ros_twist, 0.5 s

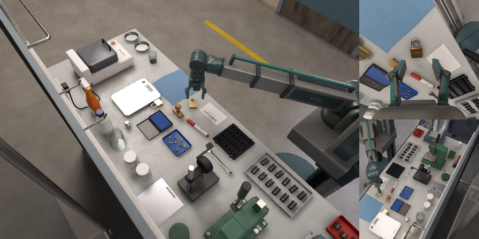R 559 466 84, 0 0 -100, -64 -77 0, 62. Base. Camera -12 1018 1042, 44 -35 -83, -62 -79 0

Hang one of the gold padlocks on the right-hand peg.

twist: {linear: {x: 0.001, y: -0.001, z: -0.006}, angular: {x: 0.00, y: -0.01, z: 0.02}}
gripper: {position: 0.062}
cmd_vel: {linear: {x: 0.000, y: 0.000}, angular: {z: 0.000}}
